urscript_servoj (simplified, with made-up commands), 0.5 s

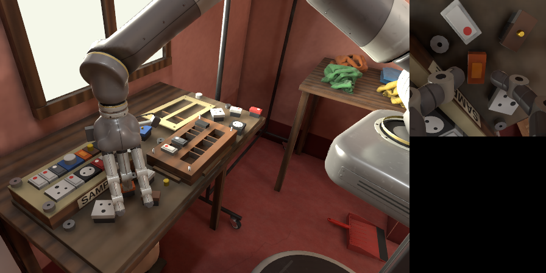R joints -29 53 23 81 -33 61 -125, 499 453 80, -9 2 -100, -95 29 9, 32, tips 0 -29 176, 30 125 157, 0 26 178, -30 125 157. Torso joints 768. Camera 4 662 566, 59 -57 -57, -66 -75 7
servoj([-0.5116, 0.9213, 0.3938, 1.4216, -0.5833, 1.0602, -2.1788])
rq_move(202)
set_thumb([0.000, -0.029, 0.176])
set_index([0.030, 0.125, 0.157])
set_middle([0.000, 0.026, 0.178])
set_ring([-0.030, 0.125, 0.157])
set_torso([0.768])

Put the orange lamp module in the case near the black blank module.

servoj([-0.5293, 0.9537, 0.3681, 1.4204, -0.5626, 1.0138, -2.1692])
set_middle([0.000, 0.027, 0.178])
